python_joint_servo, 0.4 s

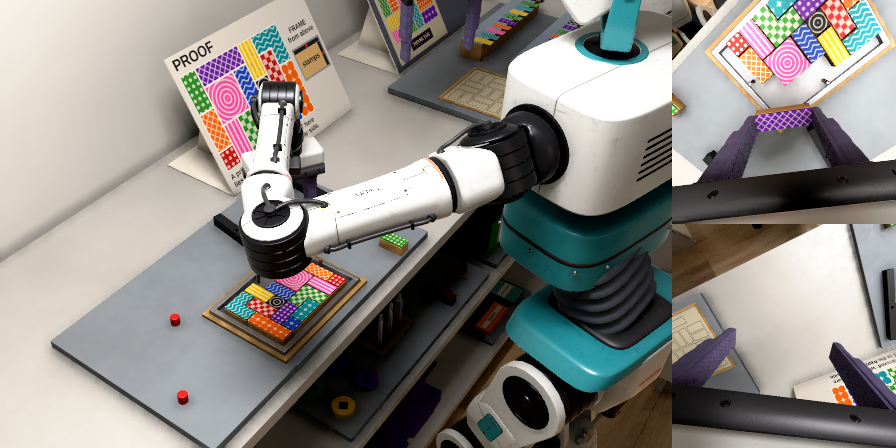R joints 104 20 -84 80 101 -103 76, 498 -82 263, 1 1 -100, 26 97 1, 128. L joints 60 73 -60 115 83 -94 24, 392 359 96, 0 0 -100, 25 97 0, 73. Torso joints 371. Base. Camera -518 945 992, 61 -47 -63, -61 -79 0
right.servo_j([1.813, 0.355, -1.458, 1.392, 1.756, -1.791, 1.334])
right.gripper.move(0.128)
left.servo_j([1.054, 1.281, -1.046, 2.007, 1.454, -1.649, 0.426])
left.gripper.move(0.073)
torso.move(0.371)
base.move(0.000, 0.000, 0.000)

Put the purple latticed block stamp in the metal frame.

left.servo_j([0.978, 1.420, -1.035, 2.017, 1.472, -1.558, 0.799])
left.gripper.move(0.062)
